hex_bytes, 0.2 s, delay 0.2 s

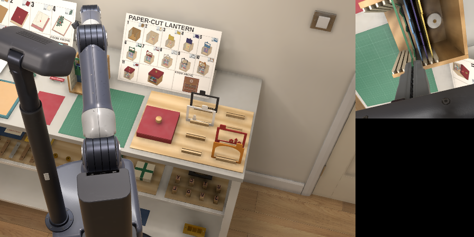R -270 1404 1534, 0 100 -3, 25 3 97, 1. Base. Camera 1583, 4 75 66, 100 -5 0

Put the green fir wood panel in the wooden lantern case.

8067FF8B9800800800FF5800800800
